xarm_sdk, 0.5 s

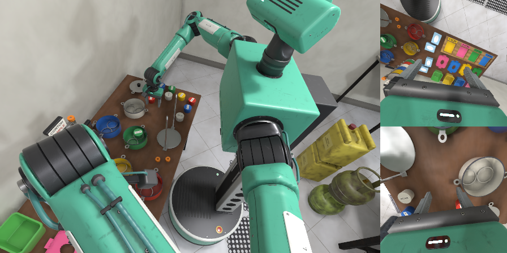R 465 -329 883, 1 1 -100, 99 -16 0, 64. L 427 403 1314, 1 1 -100, 0 100 1, 110. Base. Camera 303 505 1747, -7 -62 -78, -99 -6 13
right.set_servo_cartesian([465.3, -328.9, 883.2, 179.7, -0.5, 80.9])
right.set_gripper_position(496)
left.set_servo_cartesian([426.8, 403.0, 1313.7, 179.4, 0.3, -179.9])
left.set_gripper_position(850)
base.move(0.0, 0.0, 0.0)

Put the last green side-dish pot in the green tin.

right.set_servo_cartesian([415.0, -479.4, 861.4, 179.6, -0.2, 95.0])
left.set_servo_cartesian([426.6, 402.6, 1313.9, 179.3, 0.4, -180.0])
